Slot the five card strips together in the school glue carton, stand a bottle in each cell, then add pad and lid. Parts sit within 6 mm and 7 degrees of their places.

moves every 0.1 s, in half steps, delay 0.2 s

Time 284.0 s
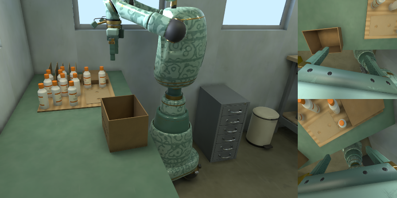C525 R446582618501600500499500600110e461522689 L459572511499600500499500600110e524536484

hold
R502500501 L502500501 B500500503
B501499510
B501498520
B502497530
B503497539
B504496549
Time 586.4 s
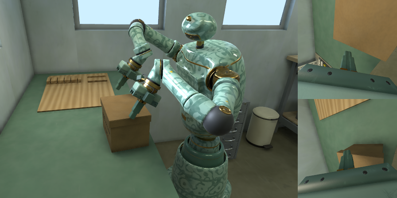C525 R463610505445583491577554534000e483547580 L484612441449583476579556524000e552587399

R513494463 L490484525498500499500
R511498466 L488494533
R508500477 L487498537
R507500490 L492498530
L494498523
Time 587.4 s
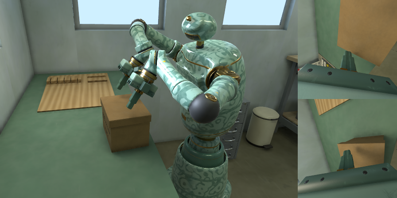C525 R465607497446583489577555533000e484547573 L480607450450583474580555523000e542581404

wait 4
R501510498 L502510501
R501522498 L502522501
R502534501 L502532501
R502536501 L502536501
R502530501 L502530501
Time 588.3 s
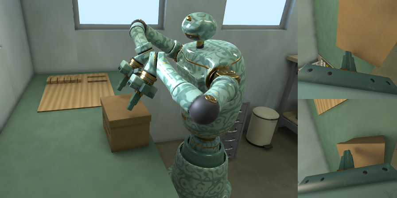C525 R465609496446583489577555533000e484548572 L480609450450583474580555523000e542583404

R502522501 L501522498e503522499
R500514500 L501512498e498518503
R500508500 L500512500e500510500
L500510500e500504500
Le499504502
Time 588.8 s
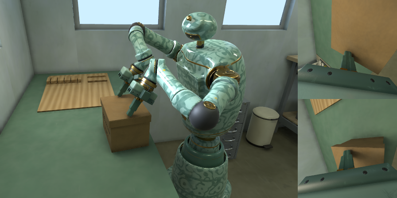C525 R465616497445583489577555533000e482552571 L480615450450582474580556523000e543588404

hold
hold
R500490500 L500494500
R502474501500500500514 L502478497499500497515
R504450512 L512454489
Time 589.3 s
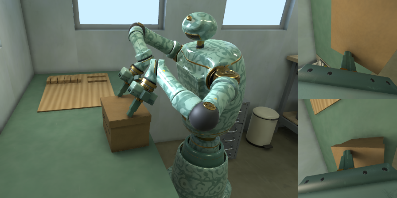C525 R465617497445583489577555533000e482552571 L480616451450582474580556523000e543589404

R510430528500500500538 L527434482500500500533
R516424547 L543424469
R519428561500500500520 L553426461500500500520
R517438557 L551438460
R514450548500500500506 L543450469498498499506
